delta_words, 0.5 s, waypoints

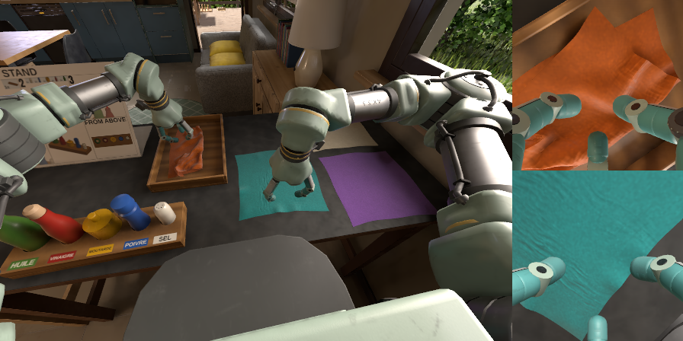R 74 402 294, -2 99 13, 16 13 -98, 61, tips 0 -38 147, 33 19 147, -34 19 147. L -263 409 532, 5 96 28, -18 -27 95, 31, tips 0 23 147, 21 -12 147, -20 -11 147. Base. Head -10 48. Camera 471, 0 75 66, 100 0 0

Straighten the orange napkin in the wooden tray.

R right 0 close 1t500500500i500500500m500500500 L right 27 up 22 away 98 tipaway 16 ccw 1 tipleft 6 open 1t500500500i500500500m499499500 B500500500 E500500
